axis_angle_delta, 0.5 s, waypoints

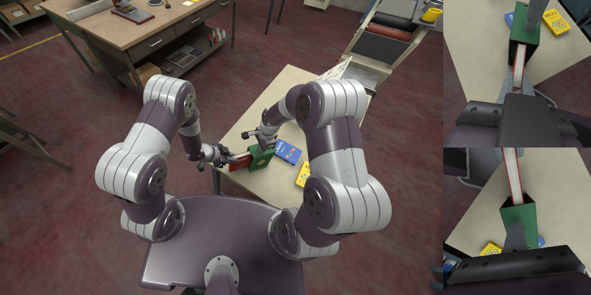R 403 -130 969, 0 -1 -100, 91 42 0, 0. L 359 -8 946, 29 -64 -71, -91 -42 0, 19. Base. Camera 8 7 1627, 51 5 -86, 10 -99 0

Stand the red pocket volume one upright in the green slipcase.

right position: -0.1 0.0 -0.4; rotation: -0.36 0.69 0.63 0.2
left position: 2.7 -2.0 0.1; rotation: -0.31 0.95 0.02 0.2; gripper: 0.0
base: 0.0 0.0 0.0
